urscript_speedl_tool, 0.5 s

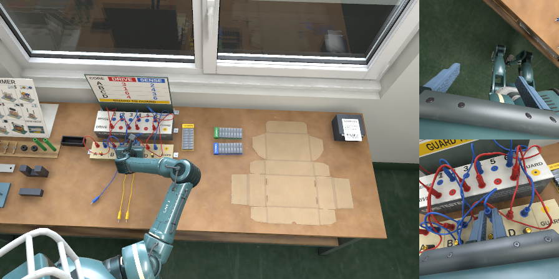R -315 1347 650, 2 67 74, 100 0 -3, 13. L -712 1080 109, 0 100 0, 94 0 34, 110. Base. Camera 2196, 1 89 45, 100 -1 0

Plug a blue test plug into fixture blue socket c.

speedl(in_tool([-0.027, 0.001, 0.032, 0.00, 0.00, 0.00]), a=5) # right
rq_move(255) # right
speedl(in_tool([0.000, 0.000, 0.000, 0.00, 0.00, 0.00]), a=5) # left
rq_move(0) # left
set_base([0.000, 0.000, 0.000])
